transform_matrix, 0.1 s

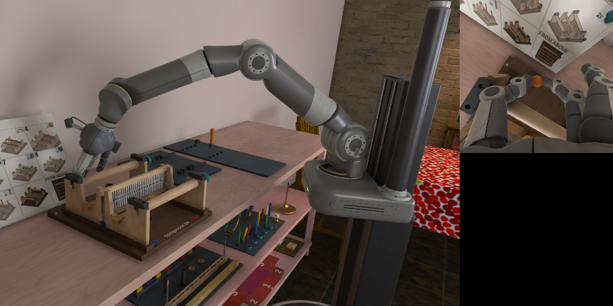R 855 132 107, 43 -2 -90, 5 -100 4, 15, tips 0 -19 174, 30 94 176, 0 20 177, -30 94 176. Base. Camera 374 1137 543, 4 -95 -30, -99 -6 9
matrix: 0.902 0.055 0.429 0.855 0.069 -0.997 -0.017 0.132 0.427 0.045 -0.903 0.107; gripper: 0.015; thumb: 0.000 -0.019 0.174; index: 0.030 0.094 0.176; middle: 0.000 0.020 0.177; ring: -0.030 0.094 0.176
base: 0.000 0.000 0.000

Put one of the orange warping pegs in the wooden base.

matrix: 0.905 0.055 0.422 0.855 0.067 -0.998 -0.015 0.132 0.420 0.042 -0.906 0.105; gripper: 0.011; thumb: 0.000 -0.020 0.174; middle: 0.000 0.021 0.177
